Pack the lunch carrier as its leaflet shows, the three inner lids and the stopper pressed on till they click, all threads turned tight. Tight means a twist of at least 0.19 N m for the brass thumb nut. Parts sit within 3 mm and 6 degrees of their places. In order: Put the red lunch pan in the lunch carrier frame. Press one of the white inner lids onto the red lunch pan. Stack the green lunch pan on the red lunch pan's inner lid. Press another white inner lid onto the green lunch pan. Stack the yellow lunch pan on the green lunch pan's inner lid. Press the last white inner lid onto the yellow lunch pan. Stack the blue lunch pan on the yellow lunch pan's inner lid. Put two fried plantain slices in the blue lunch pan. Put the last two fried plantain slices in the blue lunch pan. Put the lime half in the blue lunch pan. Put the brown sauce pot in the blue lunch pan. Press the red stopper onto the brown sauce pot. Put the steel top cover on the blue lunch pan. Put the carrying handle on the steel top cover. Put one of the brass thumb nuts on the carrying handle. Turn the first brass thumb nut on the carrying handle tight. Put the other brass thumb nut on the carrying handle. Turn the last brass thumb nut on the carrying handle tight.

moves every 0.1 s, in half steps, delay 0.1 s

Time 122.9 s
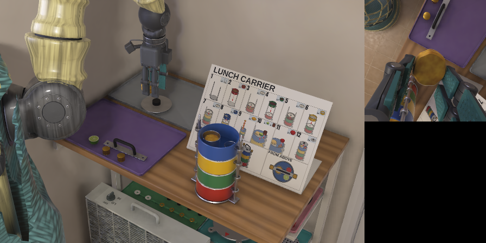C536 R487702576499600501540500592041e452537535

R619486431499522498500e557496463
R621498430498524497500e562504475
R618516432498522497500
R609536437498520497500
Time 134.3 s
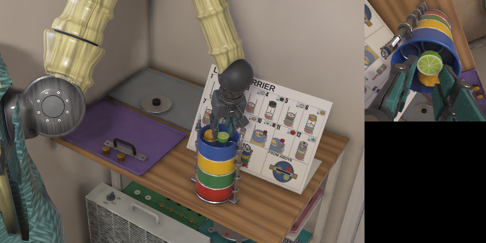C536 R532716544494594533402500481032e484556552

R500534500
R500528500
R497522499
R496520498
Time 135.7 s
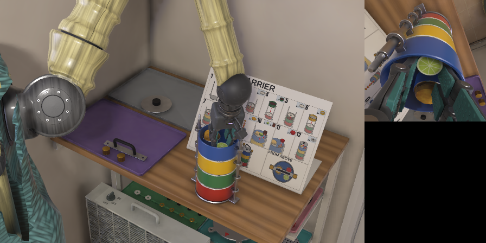C536 R532724543494594534402500481032e491561553

R499500498
hold
hold
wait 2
R497476499e481482492
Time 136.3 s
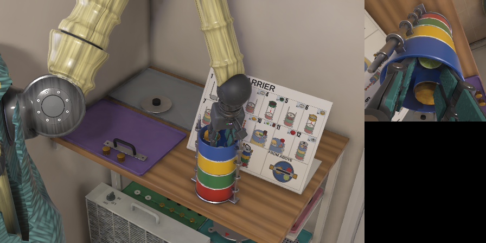C536 R532725543494594533402500481037e491561553

R498452501e457468491
R498424504e430458493
R496410512500496500500
R491410540500486500500
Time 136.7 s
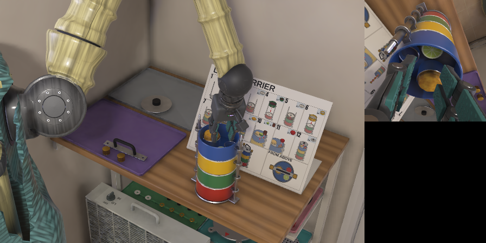C536 R532716544494594534402500481037e483555551

R486426574500476500500
R472450601500470500500e413490522
R455470616500466500503e424498525
R440486618500464500500e432504527
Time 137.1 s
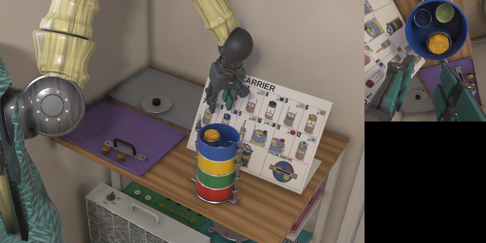C536 R529700558489594532406500467037e462550555

R429494615501464502503e439508527
R423504614501466502500e444514527
R425512612501466502503e449516528
R425518612503466501500e458522532
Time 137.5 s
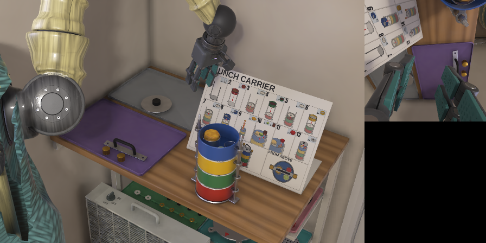C536 R515698583481594527417500444042e447552561

R428522613503466501503e465526535
R436528615503466501500e475534540
R447534618501464502503e487544548
R468542622501462502500e505554555
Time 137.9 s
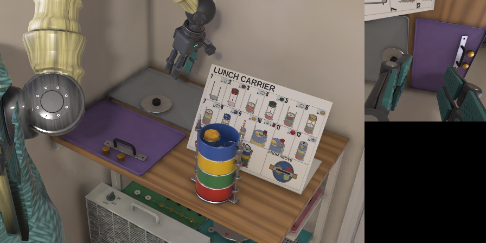C536 R501703607475594522434500425048e438558570

R490548623503462501503e523566561
R518556615503464501500e544576562
R545560606503466501500e563586562
R567562593503470501500e577592559
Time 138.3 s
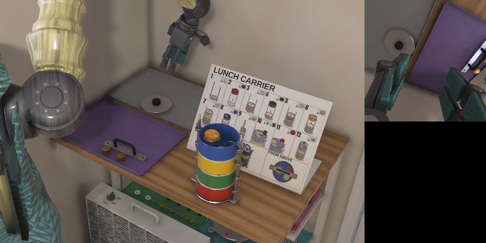C536 R498713633469594513458499409055e441573583

R585562580503472501500e585596552
R597564568503476501500e590600542
R602566558504480500500e592602533
R603570548504484500500e593606526
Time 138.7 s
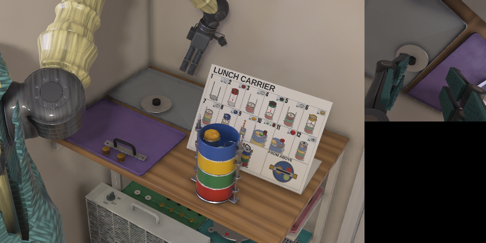C536 R515726651466594506479498402055e458594595

R601574540504486500500e591610520
R587580532503488498500e580608513
R569578522503490498500
R542566512
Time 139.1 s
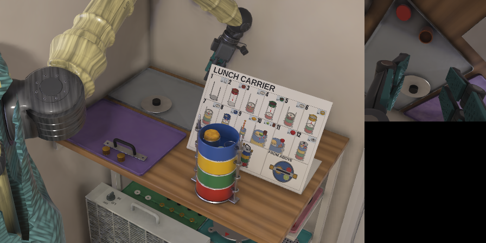C536 R536742660466594502490499400055e476618599

R521548504
R504522500
R499504498502500499500
hold
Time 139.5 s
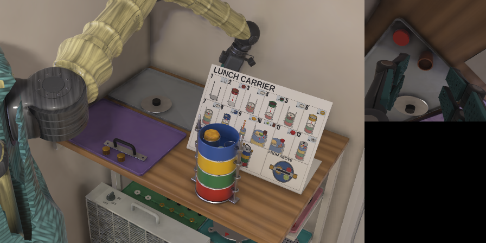C536 R543754662466594502492499400055e482629600

hold
R496496498
hold
hold
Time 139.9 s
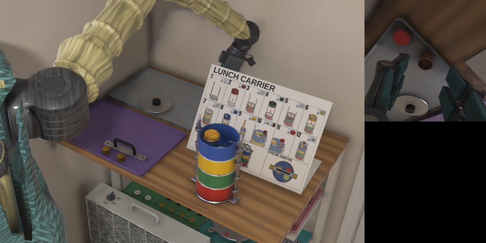C536 R542753661466594502493500400055e481629600

R501502497
hold
hold
R500498500
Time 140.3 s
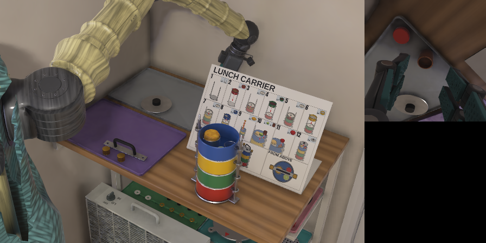C536 R542753661466594502493500400055e482630600

hold
R487500498500500500497
R472510500
R457522502500500500490
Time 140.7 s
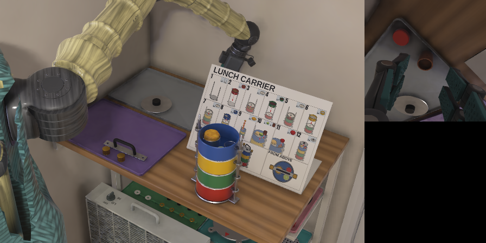C536 R542754661466594502493500400053e482629600

R447532501e477504509
R453538500e481508507
R471540499e492520507
R488542500
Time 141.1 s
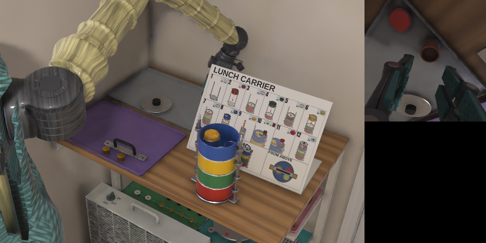C536 R531761662466594502493500400043e477632603

R496538500
R497526499
hold
hold
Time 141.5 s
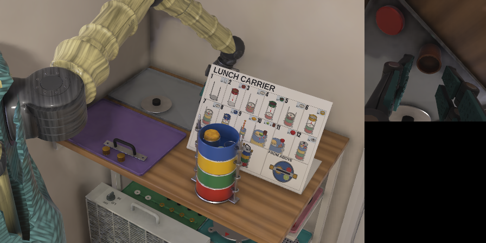C536 R531768662466594502493499400043e477636603

R499496498502500499480
hold
hold
hold
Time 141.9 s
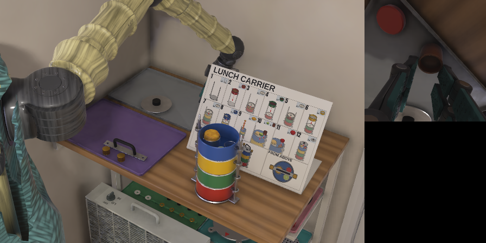C536 R530768662466594503493500400031e477636603

hold
hold
R499478498500500500504
R499450498
R496418498
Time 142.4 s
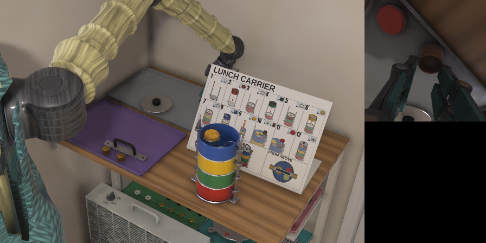C536 R531767662466594503493500400030e477635603

R491398493e484422489
R478382483e471400483
R462380467e456388477
R444388450e443382471
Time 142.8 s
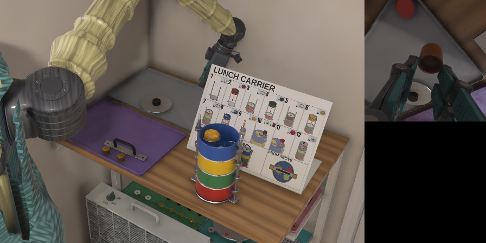C536 R529747660466594503492501400031e472617601

R433398435e436384466
R428410422e431388460
R425420414496500500500e431394455
R427428406
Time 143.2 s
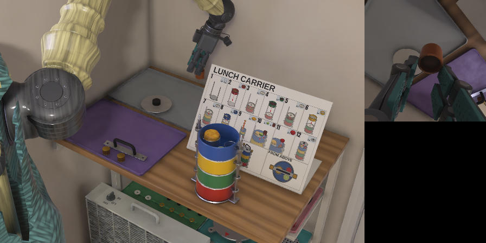C536 R515725648466594504492502400031e459592593

R432434398498500501500
R439440390498500501500
R452444384e455420436
R464450377e470426434
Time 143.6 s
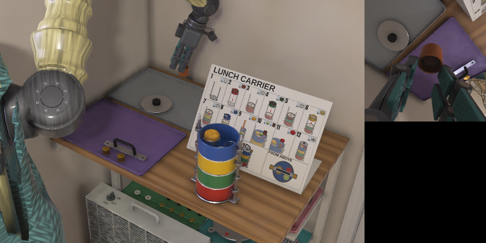C536 R501710626466594504491501400031e446571581

R481456371497502502500e480434435
R503462370e496444439
R524470369497500499500e514454445
R545480373497500499500e533464454
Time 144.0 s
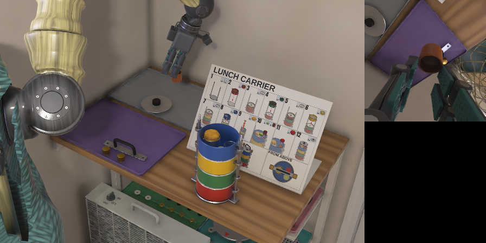C536 R496701600466594505490501401031e443556566

R560488378e550476463
R577498386e566488470
R588506394497500499500e577498477
R595516401
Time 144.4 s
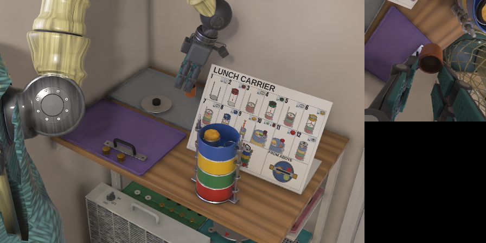C536 R508697574466594505490501401031e454549556

R597526409e577536519
R592540424e577548531
R577550442
R552550462499502498500
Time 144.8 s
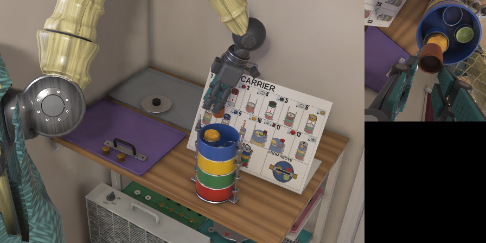C536 R528703554465594504489501401031e472555557

R527542479
R508524490
hold
hold
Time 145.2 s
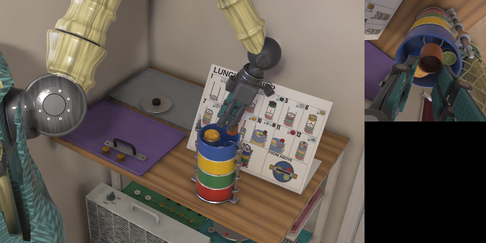C536 R536712549465594504488500401031e483561558

hold
R499520498
R500542500e532520502
R500550500e535522500
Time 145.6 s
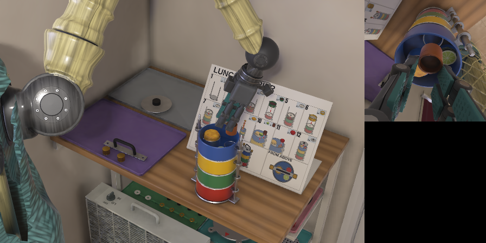C536 R535714549466594504488500401031e486563558

R499542498e530520503
R496530498e524516504
R495520499e517512501
R493510497e512508500
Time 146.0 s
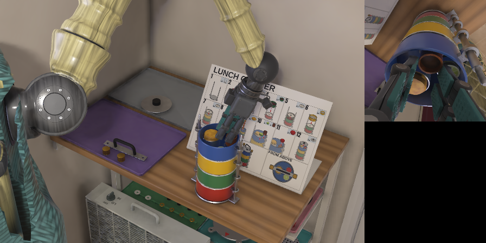C536 R536723549465594504488500401031e491566559

R496502498e504504500
Re503502501
hold
R500500500498500501510
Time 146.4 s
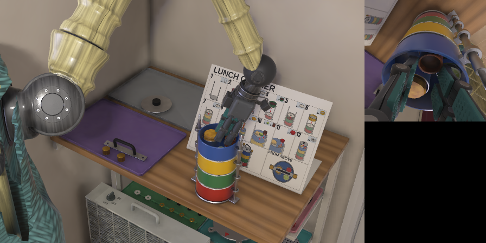C536 R535724549466594504489500401031e492567559

R498500501500500500505
R497498499
R498496497500500500500
R499498498
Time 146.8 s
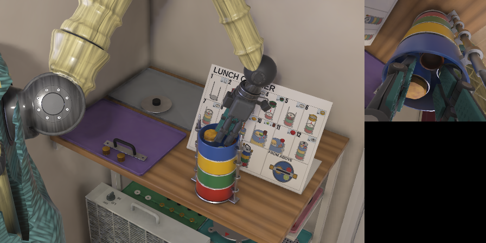C536 R535724549466594504489500401036e492567559

hold
hold
hold
hold
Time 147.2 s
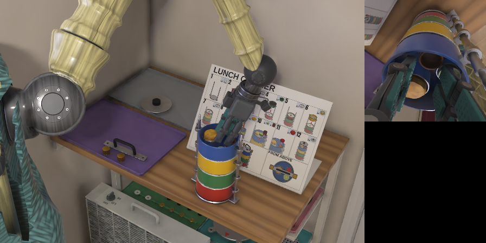C536 R535724549466594504489500401036e492567559

R499476498
R499450498e465472493
R497424499e447460490
R495406499e434454488
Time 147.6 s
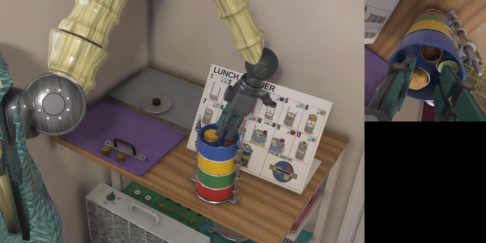C536 R536717549466594504488500401036e488564559

R495394499e427454488
R496392500e425456484
R490394511e419460486
R478396522498502501500e401476510
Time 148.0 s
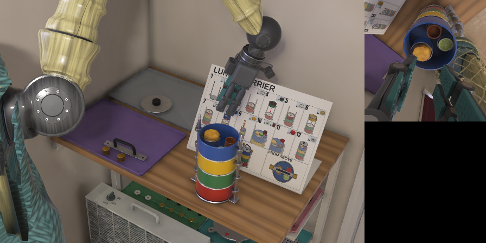C536 R534692550467594504488500401036e468552555

R455412546498508501500e384496537
R434432570501510502500e385502534
R423456590501514502500e393504524
R422476600499516503503e401508522
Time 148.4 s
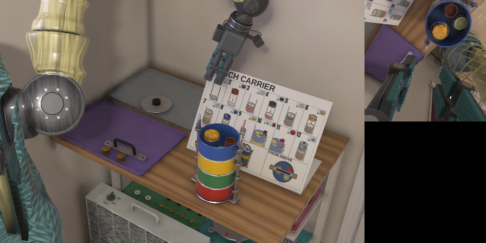C536 R525677561467594506482500402036e449551560

R426494610499518503500e413518526
R431510618501520502503e426526533
R441524624501520502500e444534538
R452536627501520502503e460542543
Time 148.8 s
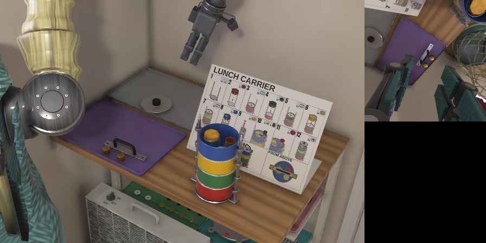C536 R510677585468594510469499405041e430555566

R470546625503522501500
R485554623503522501504
R500560621503522501500
R515566619503522501500
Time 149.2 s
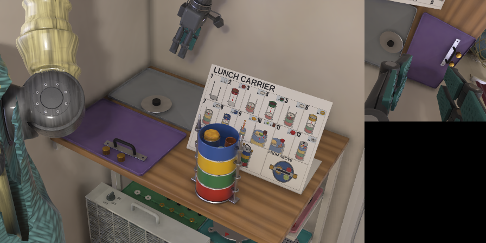C536 R505688614470594515453499412048e423569580

R531572614503522501500
R543576607503520501505
R552578599503520501500
R559580595503520501500e568576548
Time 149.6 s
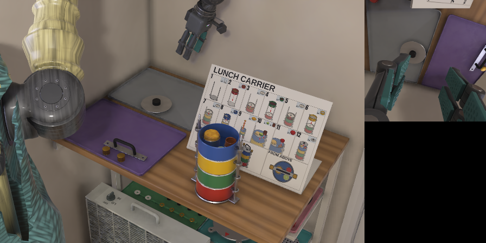C536 R512702635472594518442499418053e430581589

R566582586504518500500
R572584581503516498500
R575588574502516499500
R576590569502516499503
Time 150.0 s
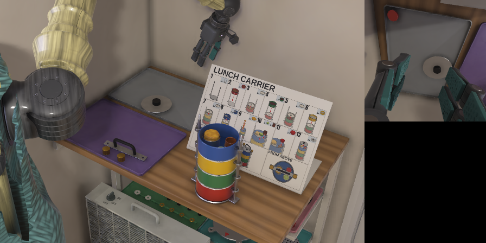C536 R529722656475594522432498427053e449605601

R576596561504514500500
R575600555504512500500
R562602542503510498500
R547598532503508498500
